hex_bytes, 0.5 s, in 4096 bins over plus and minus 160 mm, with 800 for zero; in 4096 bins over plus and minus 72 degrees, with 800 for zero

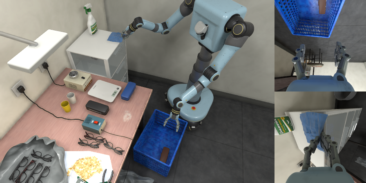R -142 939 1480, -64 73 23, 69 68 -25, 2. L 259 1337 782, -20 88 -43, 91 1 -41, 88. Camera 1840, -1 75 66, 100 1 0

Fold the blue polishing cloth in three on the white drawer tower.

8016E180A5CE8027FDFEE800800800800800800281
